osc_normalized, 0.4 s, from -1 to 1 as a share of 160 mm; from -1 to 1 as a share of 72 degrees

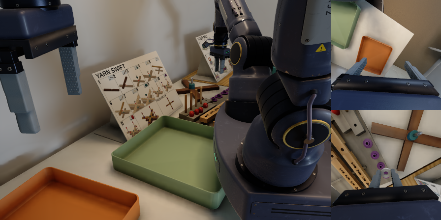R 119 -732 137, 0 1 -100, 58 -82 -1, 29. L 419 324 405, 0 0 -100, 0 100 0, 110. Base. Camera 226 628 540, 12 -90 -42, -99 -12 -3

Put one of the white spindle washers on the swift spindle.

[0.577, -0.182, -0.043, 0.001, 0.000, 0.143, 0.98, 0.004, -0.002, -0.001, 0.000, 0.000, 0.000, -1.00, 0.000, 0.000, 0.000]
